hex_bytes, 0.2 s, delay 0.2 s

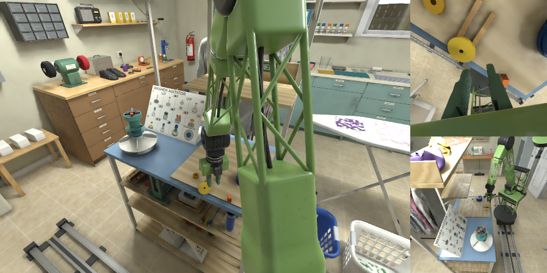R 35 605 555, 0 100 0, 93 0 36, 29. Base. Head -17 33. Camera 667, 0 55 84, 100 0 0

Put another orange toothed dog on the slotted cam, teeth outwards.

800800800800800800B9178177E800800800
